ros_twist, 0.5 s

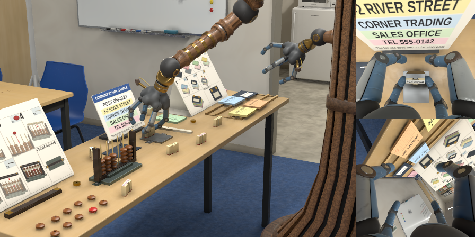R 481 -227 203, 80 11 -59, 57 14 81, 149, tips 0 -84 178, 84 0 179, 0 84 179, -84 0 179. L 616 518 56, 43 14 -89, 78 -57 28, 76, tips 0 47 178, 45 0 178, 2 -49 179, -48 2 178. Base. Camera -1059 2062 772, 66 -69 -29, -73 -69 -1

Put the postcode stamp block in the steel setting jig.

right_twist: {linear: {x: 0.001, y: 0.000, z: 0.000}, angular: {x: 0.00, y: 0.00, z: 0.00}}
right_gripper: {position: 0.149}
right_thumb: {thumb_x: 0.000, thumb_y: 0.000, thumb_z: 0.000}
right_index: {index_x: 0.000, index_y: 0.000, index_z: 0.000}
right_middle: {middle_x: 0.000, middle_y: 0.000, middle_z: 0.000}
right_ring: {ring_x: 0.000, ring_y: 0.000, ring_z: 0.000}
left_twist: {linear: {x: 0.001, y: 0.003, z: 0.030}, angular: {x: 0.00, y: 0.00, z: 0.00}}
left_gripper: {position: 0.091}
left_thumb: {thumb_x: 0.000, thumb_y: 0.021, thumb_z: 0.002}
left_index: {index_x: 0.025, index_y: 0.000, index_z: 0.001}
left_middle: {middle_x: 0.001, middle_y: -0.027, middle_z: 0.000}
left_ring: {ring_x: -0.025, ring_y: 0.000, ring_z: 0.001}
cmd_vel: {linear: {x: 0.000, y: 0.000}, angular: {z: 0.000}}
